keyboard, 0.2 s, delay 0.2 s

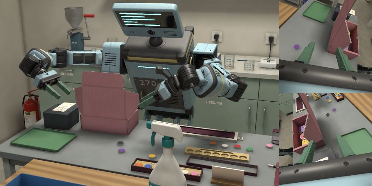R -334 471 1470, 74 53 -41, -48 0 -88, 56. L 8 473 1350, -82 54 16, 18 -1 98, 56. Base. Camera 1514, 0 31 95, 100 1 0

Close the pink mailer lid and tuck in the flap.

R> d1 s1
